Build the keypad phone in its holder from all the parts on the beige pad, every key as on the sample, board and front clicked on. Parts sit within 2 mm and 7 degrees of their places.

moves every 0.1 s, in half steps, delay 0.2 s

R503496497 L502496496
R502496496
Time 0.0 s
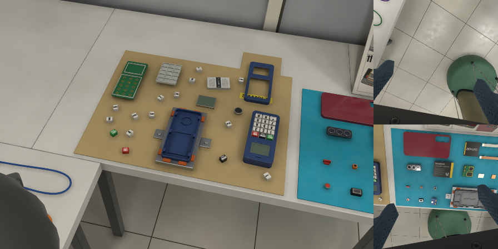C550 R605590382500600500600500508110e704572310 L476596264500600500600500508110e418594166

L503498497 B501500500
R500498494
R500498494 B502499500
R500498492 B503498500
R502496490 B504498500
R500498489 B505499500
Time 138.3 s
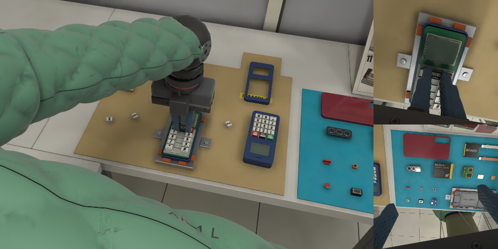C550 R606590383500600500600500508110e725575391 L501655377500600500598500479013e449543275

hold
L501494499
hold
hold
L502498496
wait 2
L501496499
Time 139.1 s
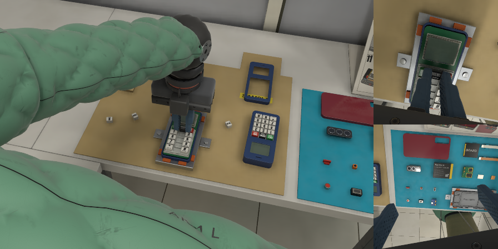C550 R606590383500600500600500508110e725575391 L501655377500600500598500479013e449543275

hold
L501496499500500500504
hold
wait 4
L503484497501498501500
L504472499501490501500
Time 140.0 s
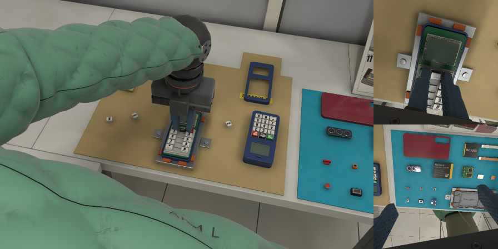C550 R606590383500600500600500508110e725575391 L501655377500600500598500479017e449543275

L514472501500466500500
L524484505500442500504
L534492510500422500500
L538496511500412500500
L539496510500406500500e525472553
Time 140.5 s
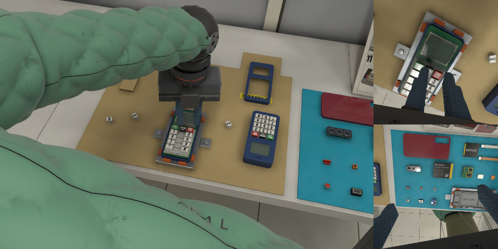C550 R606590383500600500600500508110e725575391 L504651378500600501600500510021e450540277

L539496510501404499500e526474552
L539494510501404499500
L539494510500404500500
L539496510500406500500
L538498511501406499500
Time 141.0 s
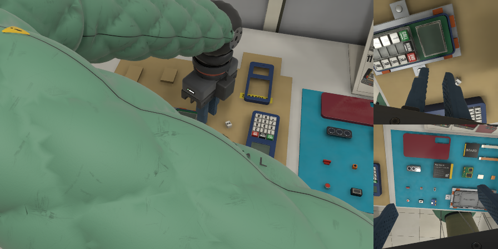C550 R606590383500600500600500508110e725575391 L514651381500600500557500582021e457530287

L538500511501408499500
L534504510500414500500
L528508507500430500500
L524512505501446499500
L515516502501468499500
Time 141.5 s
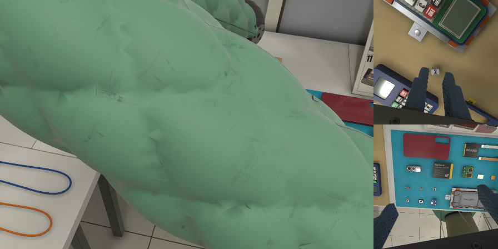C550 R606590383500600500600500508110e725575391 L523652385499600500479500598021e466521299

L507516499500486500500
L501508499500496500500
hold
hold
hold
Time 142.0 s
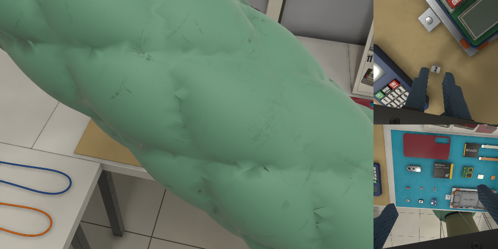C550 R606590383500600500600500508110e724575392 L525656386500600500459500591021e470519305

L503506497
L502518496
L500522497
L501520499500498500500
L501512499
L501506499
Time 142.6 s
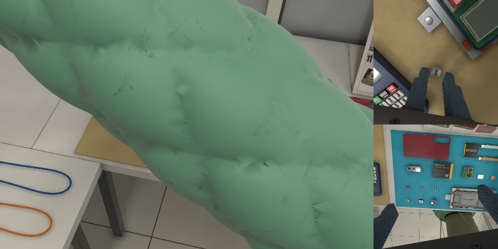C550 R606590383500600500600500508110e725575391 L525659385500600500460500591021e470521307

hold
hold
hold
L503496497500500500490
hold
hold
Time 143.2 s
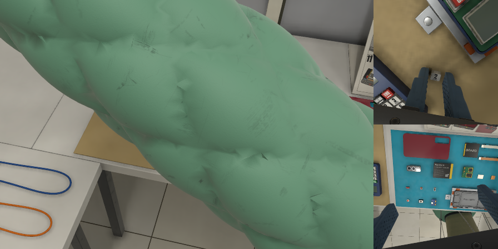C550 R606590383500600500600500508110e725575391 L525662386500600500459500591021e471521309

hold
L501494499
L501484499
L500470497500504500500
L493456493500522500500
L485448489501542501500
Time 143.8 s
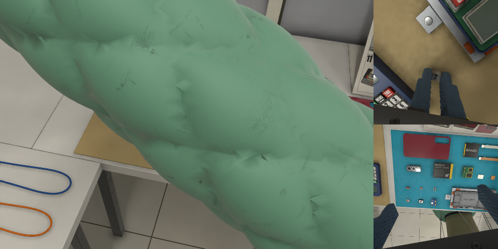C550 R606590383500600500600500508110e725575391 L525661386500600500459500591013e470521308

L475456485501564501500
L468468483499578501500
L465480483499586501500
L465488483500590500500
L465492480500592500500
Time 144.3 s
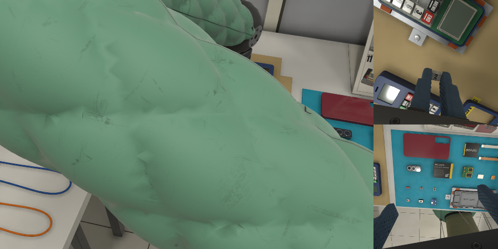C550 R606590382500600500600500508110e725575391 L520651383500600500502500600013e463523295

L465494480500590500500
L465496480500592503500
L465498480500590503500
L467496482500588500500
L467496482500586500500
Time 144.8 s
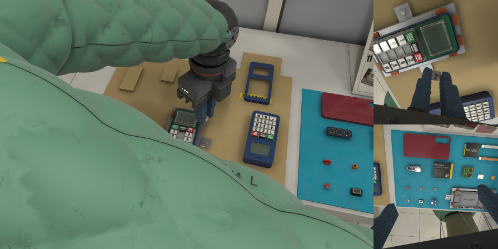C550 R606590383500600500600500508110e725575391 L511650378500600500576499565013e454533282

L469498485500578503500
L474500486500568503500
L481504488500554500500
L488508490500538500500
L493512493499520501500
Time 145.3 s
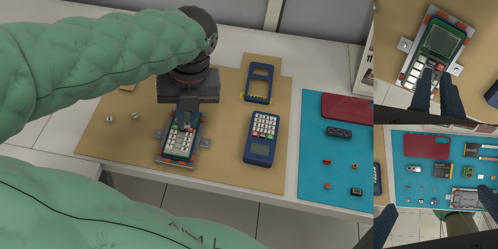C550 R606590383500600500600500508110e725575391 L502650374500600500600500497013e449542272

L499512496
L501506499
L503500497501500501500
hold
hold
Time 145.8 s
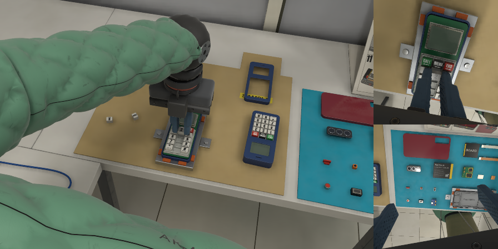C550 R606590383500600500600500508110e725575391 L500653374500600500598500479013e448544271

hold
L500498500501500499500
L500502500
L500506497
L502506496
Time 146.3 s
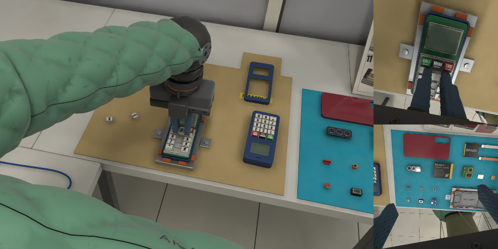C550 R606590383500600500600500508110e725575391 L500653373500600501598500479013e448545271

L502504496
hold
hold
L501498499500500500504
hold
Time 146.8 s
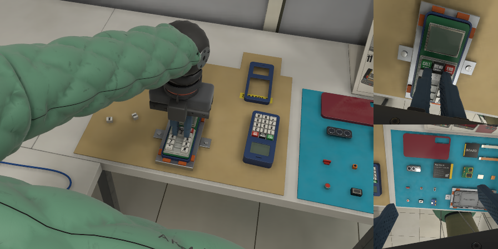C550 R606590383500600500600500508110e725575391 L500655373500600501598500479013e448545271

hold
hold
hold
hold
L500486497
L499474499500494500500
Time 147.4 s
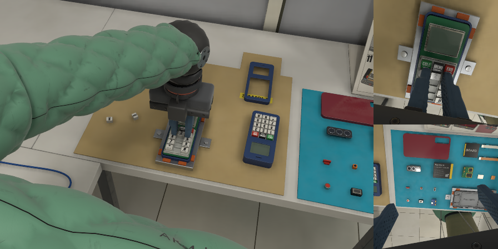C550 R606590383500600500600500508110e725575391 L500655374500600501598500479017e448545271

L491472505500472500500
L483478511500448500504
L474488516500428500500
L469494520500416500500
L469496520500414500500
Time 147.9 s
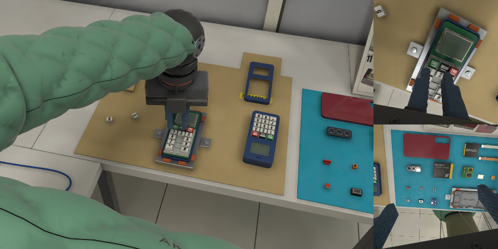C550 R606590383500600500600500508110e725575391 L497651375500600500600500505018e448544270

L467496520500412500500e510488529
L467496520500412500500e509490527
L467496520500412500500
L469494520500412500500
L469496520500412500500
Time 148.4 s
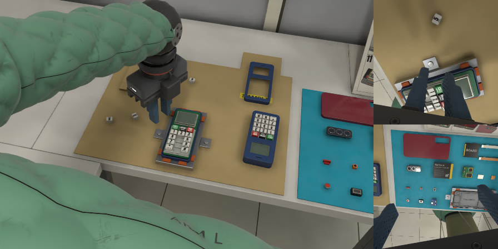C550 R606590383500600500600500508110e725575391 L488651381501600500565500576021e449541273

L467496520500410500500
L467498520500412500500
L471498519501418501500
L472502517501424501500
L478508515500436500500
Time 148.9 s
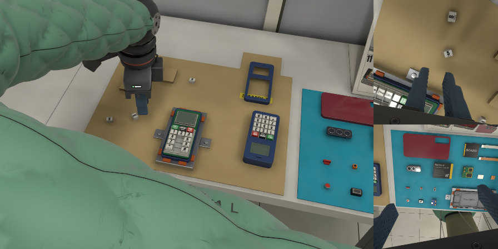C550 R606590383500600500600500508110e725575391 L479651387501600500490500600021e452536278

L483514511500452500500
L491516502500472500500
L497512500501488501500
L501506499
hold
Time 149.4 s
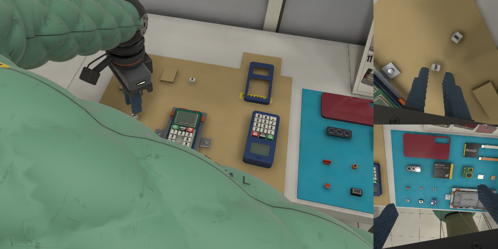C550 R606590383500600500600500508110e725575391 L474655391501600500448500585021e454534283

hold
hold
hold
L500506497
L502516496
L502520496
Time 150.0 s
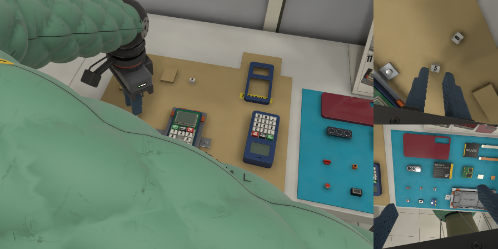C550 R606590383500600500600500508110e725575391 L474656391500600501448499585021e454534284

L502518496
L502512496
L501506499
hold
hold
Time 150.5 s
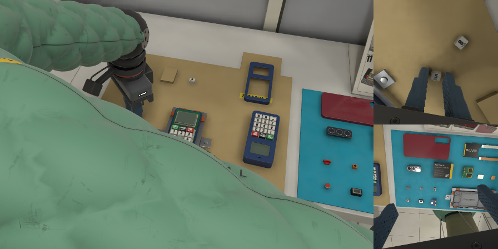C550 R606590383500600500600500508110e725575391 L474662390500600501448500585021e454536285

hold
L502496496500500500490
hold
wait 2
L501492499
L503482497
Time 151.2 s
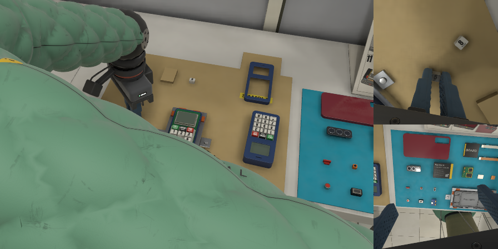C550 R606590383500600500600500508110e725575391 L474662390500600501448500585013e454536286

L504466496500504500500
L510452491500524500500
L518446484500546500500
L526454476500568500500
L534470472499584501500
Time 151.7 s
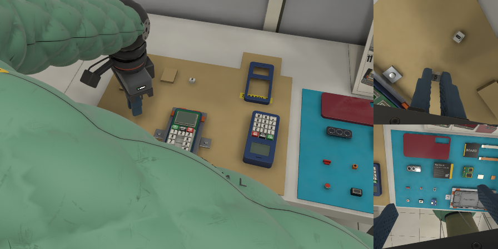C550 R606590383500600500600500508110e725575391 L475655390500600501458500591013e454535283

L535482470499592501500
L535490470500592500500
L537494469500594500500
L535494470500594500500
L537494469500596500500
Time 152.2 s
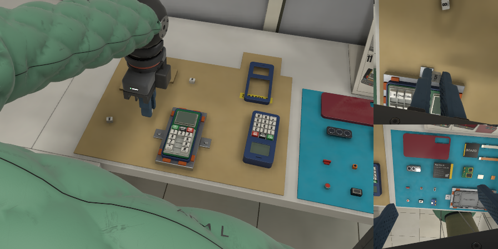C550 R606590383500600500600500508110e725575391 L484650383500600500535500594013e450539273

L537496469500592500500
L537496469500594500500
L534496469499590501500
L532498470499584501500
L528498477500572500500
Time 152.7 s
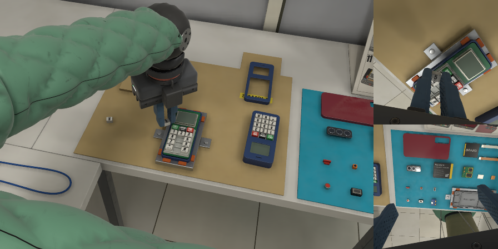C550 R606590383500600500600500508110e725575391 L493650375500600500594500534013e447544268

L523502481500558500500
L518508484500542500500
L509512489500524500500
L503514494
L503508497
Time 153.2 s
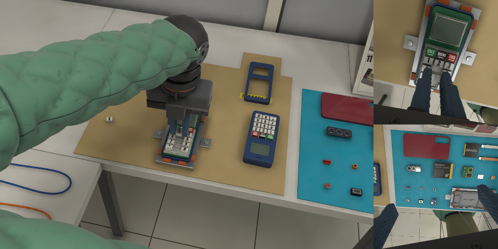C550 R606590383500600500600500508110e725575391 L499651370500600500598500480013e446547266

hold
hold
hold
L500498497
L501500499
L501502499500502500500
